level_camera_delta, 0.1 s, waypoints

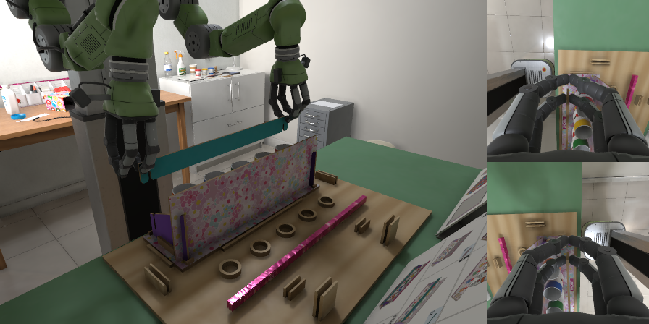R -199 235 520, -9 99 -10, -71 0 70, 0, tips 19 -5 146, 18 8 146, -18 7 147, -18 -9 146. L 122 235 848, 10 99 10, 71 0 -70, 0, tips 18 8 144, 18 -4 143, -18 -7 145, -18 8 145. Base. Camera 1257, 0 40 92, 100 1 0

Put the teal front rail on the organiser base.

R500500500501500499501t500502499i500497499m500495498r500505498 L500500500500500501504t500504501i500495502m500501500r500499500 B500500500
